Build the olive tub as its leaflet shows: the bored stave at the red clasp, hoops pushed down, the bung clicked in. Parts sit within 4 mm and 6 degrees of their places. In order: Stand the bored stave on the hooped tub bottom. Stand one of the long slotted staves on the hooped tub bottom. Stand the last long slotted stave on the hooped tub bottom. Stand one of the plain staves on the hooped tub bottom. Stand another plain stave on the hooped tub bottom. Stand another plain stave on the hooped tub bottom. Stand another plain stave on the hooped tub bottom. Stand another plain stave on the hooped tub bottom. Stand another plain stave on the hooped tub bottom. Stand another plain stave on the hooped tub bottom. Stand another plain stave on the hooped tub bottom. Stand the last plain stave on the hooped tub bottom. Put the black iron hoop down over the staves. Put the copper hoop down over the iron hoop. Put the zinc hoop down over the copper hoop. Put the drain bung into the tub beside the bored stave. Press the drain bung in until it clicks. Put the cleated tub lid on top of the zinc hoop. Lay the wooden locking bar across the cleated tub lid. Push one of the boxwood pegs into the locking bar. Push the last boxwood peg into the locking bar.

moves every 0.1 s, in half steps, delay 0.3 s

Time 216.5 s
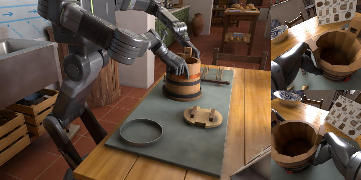C525 R550596505520593530585500447058t509497624i512596626m506545562r490543556l478542551e492542430 L571596537480593468415500553059t511504625i512405625m506455563r490457556l478458551e526524631

Rt506491498i503509498r500498506l500499503 Lt504507499i503492498l501502505
Rt505494499m500500506r500499504l501497504 Li502494498m500500506r500501507l501501503
Rt502499500i501502500m500500506r500498507l501498505 Lt501501500m500500506r500501505l501501506
Ri500499500l500500503 Lr500501505
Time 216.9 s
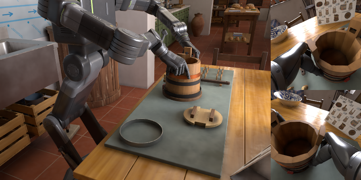C525 R551596505520593531585500447066t511491624i513601625m506544564r490542557l478541552e492542430 L570596536480593468416500554066t513509624i513400625m506456565r490458557l478459552e526524631

Rm500500504r500499504l500501503 Li500498499r500500502l500501504
Rl501500502 Li500497499m500500501r500500502l500500502
R495498496i500503499l501500501 L498496501i500496499m500500501l500500501
R490490487r500500501l501500501 L506490515i500495498
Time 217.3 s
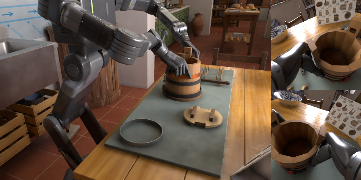C525 R551596505520593531585500447073t515486623i515605624m506544572r490540564l478539557e492543430 L570596536480593468416500554071t515512623i515397625m506457573r490459564l479461557e526524631

R482482476 L516478528i500498499
R476466465 L519448530
R472454458 L513420523502498499500
R469448449 L496406497501494497500
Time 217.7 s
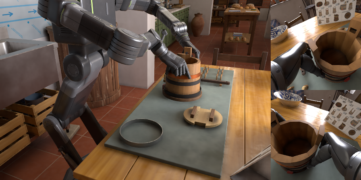C525 R550596505520593531585500447071t515487623i515603625m506544574r490540565l479539559e491542429 L571596537480593468416500554071t515512623i515395624m506457574r490459566l479461559e526524631

R464454440501498502500 L476408470503492496500
R461464430501496502500 L458426441503492496500
R457476423503496501500 L446444423504490495500e532498475
R458488420503496501500 L438464413503490496500e546506459
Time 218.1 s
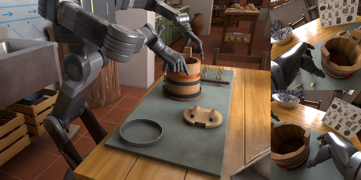C525 R545587496520593531584499447072t515487623i515605624m506544574r490540566l479539560e487537420 L574582542481593468415501552072t515512623i515394623m506457574r490459566l479461559e522519635

R457496419501496502500 L434474411503490496500e556512444
R455504420501496502500 L433486412503492496500e561518429
R455510422501496502500 L433492412503492496500
R455514422500494500500 L433500412501494497500
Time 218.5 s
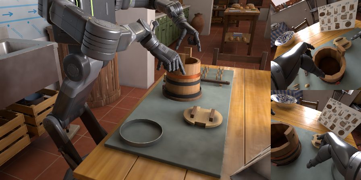C525 R537582481519593533586501449072t515487623i515605624m506544574r490540566l479539560e474532405 L564570528486594469411502546072t515512623i515394623m506457574r490459566l479461559e528518630

R455514422 L431506413501494497500
R455516422502496499500 L429514414
R454520425503496501500 L431518417499496498500e539534380
R454522425500496500500 L435528420e526534378
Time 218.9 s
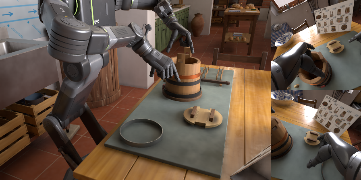C525 R528584464517593533587502452072t515487623i515605624m506544574r490540566l479539560e456529394 L551568509490595469409504541072t515512623i515394623m506457574r490459566l479461559e541523613

R454520425500496500500 L436534419498498501500
R452522426500496500500 L442542420
R454524430500496500500 L446548423498500501500
R454528430 L448554423497500502500e484546406
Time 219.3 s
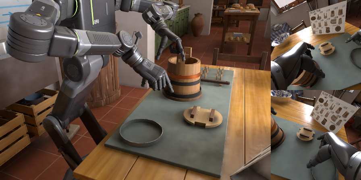C525 R519588448516593534589502454072t515487623i515605624m506544574r490540566l479539560e434526388 L537572491492595469408505538072t515512623i515394623m506457574r490459566l479461559e549531589

R454530430499498498500 L451558424497500504500
R454534434499496498500 L457560428497502504500
R456540437 L459566431496504505500
R461546442499498498500 L463574434496504505500e465542442
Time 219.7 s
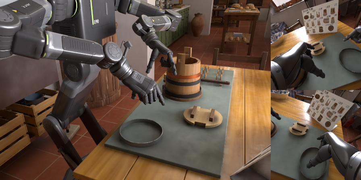C525 R509594432515592535590502456072t515487623i515605624m506544574r490540566l479539560e416522388 L526583474491594468407504538072t515512623i515394623m506457574r490459566l479461559e548542567

R466552450499498498500 L468576438497502504500e463538445
R472556463 L475582450497502504500e463540459
R478558473 L481584465497502504500e464540472
R489552488 L491572484
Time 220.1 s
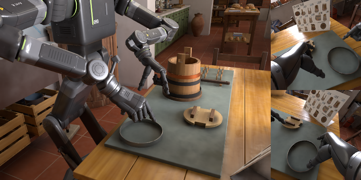C525 R500602418516592535591500458072t515487623i515605624m506544574r490540566l479539560e406519389 L517597458487593467408502539072t515512623i515394623m506457574r490459566l479461559e542551552

R496540497 L498552497
R501522502 L501530502
R501506502
hold
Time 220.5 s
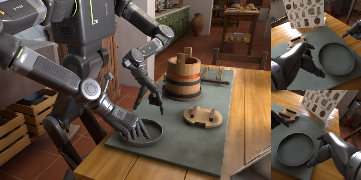C525 R496614412516592535591500459072t515487623i515605624m506544574r490540566l479539560e406522390 L512613450485593466409500541072t515512623i515394623m506457574r490459566l479461559e535559546

hold
hold
hold
hold
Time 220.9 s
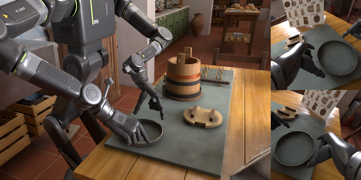C525 R496617412516592535591500459072t515487623i515605624m506544574r490540566l479539560e407524390 L513617450485593466409500541072t515512623i515394623m506457574r490459566l479461559e533561546

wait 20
R501514502498498501500t500502501i500498501 L501514502t500498501i500506502
R501528502t500505501i500495501 L500530500t500496501
R502532503 L498534497t500496501
R502524508497500499500i500497501 L496522493i500504501e491506489
R504512511t500507502i500493502m500500499r500500499l500500499 L495512491t500494502i500507502m500500499r500500499l500500499
R504502516t500501501i500498501m500499500r500501500l500499500 L494502490t500499500i500502500m499500500r500501500l501500500
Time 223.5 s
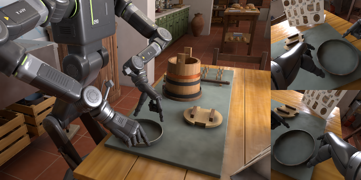C525 R496621412515593534592500460069t515489623i515602625m506544574r490540566l479539560e408527390 L513621450485593466409500540068t515511623i515398625m506457574r490459566l479461559e532562546

R507496512t500504502i500495501m500500499r500500499l500500499 Lt500495501i500504501m500500499r500500499
Rt500507502i500492501m500500497r500500497l500500497 Lt501494502i501506501m500500497r500500497l500500498
Rt501510502i501489501m500500497r500500497l501500497 Lt501494502
Rt502510502m500500497r500500497l501501497 Lm500500497r500500497
